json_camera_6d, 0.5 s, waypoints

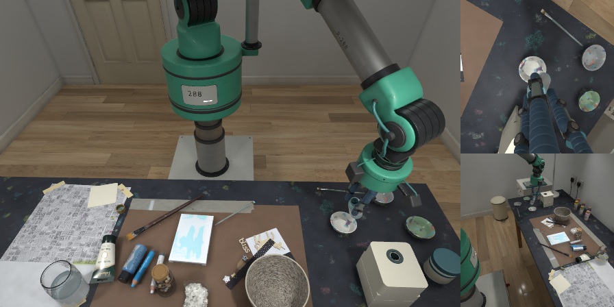R 331 130 755, 3 61 79, 36 -75 56, 34. Camera 750, -2 -73 -68
{"arm": {"position": [0.331, 0.130, 0.755], "rotation": [-0.934, -0.268, 0.236, 0.356, -0.749, 0.559], "gripper": 0.034}}

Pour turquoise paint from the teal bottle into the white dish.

{"arm": {"position": [0.345, 0.138, 0.763], "rotation": [-0.779, -0.324, 0.536, 0.543, -0.777, 0.319], "gripper": 0.019}}
